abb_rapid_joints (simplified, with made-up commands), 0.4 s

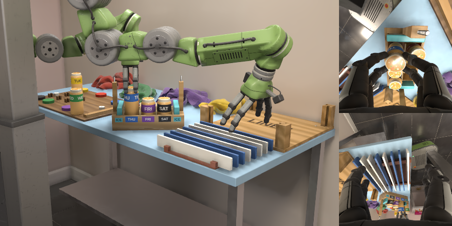R joints 70 15 67 17 129 153 -112, 290 -608 156, 11 33 -94, -95 31 0, 126, tips 18 -74 147, 18 74 147, -18 74 147, -18 -74 147. L joints -37 -13 78 47 121 147 14, 424 -60 159, 0 -1 -100, 80 60 0, 30, tips 19 22 146, 18 -25 147, -18 -24 147, -18 24 147. Torso joints 763. Base. Camera -864 -1131 532, 79 55 -27, 57 -82 0
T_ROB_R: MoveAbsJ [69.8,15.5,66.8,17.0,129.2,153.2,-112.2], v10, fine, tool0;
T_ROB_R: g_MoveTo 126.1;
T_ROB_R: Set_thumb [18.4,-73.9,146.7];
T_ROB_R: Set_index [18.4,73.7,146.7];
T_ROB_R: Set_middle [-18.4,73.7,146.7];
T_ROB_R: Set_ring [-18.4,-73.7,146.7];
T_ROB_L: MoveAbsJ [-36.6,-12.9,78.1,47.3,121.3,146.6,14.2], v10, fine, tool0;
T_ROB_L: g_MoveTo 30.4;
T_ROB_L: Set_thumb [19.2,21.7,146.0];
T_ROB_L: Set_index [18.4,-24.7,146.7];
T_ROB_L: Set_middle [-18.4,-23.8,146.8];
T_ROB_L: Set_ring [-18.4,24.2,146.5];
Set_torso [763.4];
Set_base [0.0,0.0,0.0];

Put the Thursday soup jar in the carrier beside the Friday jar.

T_ROB_R: Set_index [18.4,73.6,146.7];
T_ROB_R: Set_middle [-18.4,73.6,146.7];
T_ROB_R: Set_ring [-18.4,-73.6,146.7];
T_ROB_L: MoveAbsJ [-36.6,-12.0,69.5,51.8,126.4,140.0,19.3], v100, fine, tool0;
T_ROB_L: g_MoveTo 15.8;
T_ROB_L: Set_thumb [18.1,-6.2,133.0];
T_ROB_L: Set_index [18.4,16.3,124.7];
T_ROB_L: Set_middle [-18.4,17.1,124.8];
T_ROB_L: Set_ring [-18.4,-15.8,125.5];
Set_base [0.2,-0.2,0.0];
